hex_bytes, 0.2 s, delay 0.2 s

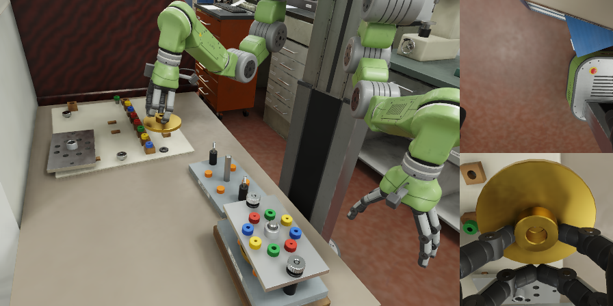R -180 394 803, -25 97 -9, 35 0 -94, 31, tips 18 -23 147, 18 24 147, -18 5 141, -18 -6 141. L 350 447 449, 0 100 0, -64 0 77, 126, tips 18 74 147, 18 -74 147, -18 -74 147, -18 74 147. Base. Camera 520, 4 53 84, 100 -7 0

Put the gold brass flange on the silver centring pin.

91CA0F762800800800DFE800800800800800800800800800800800800800800800800800800000800800800800800800800800800800800800800800800
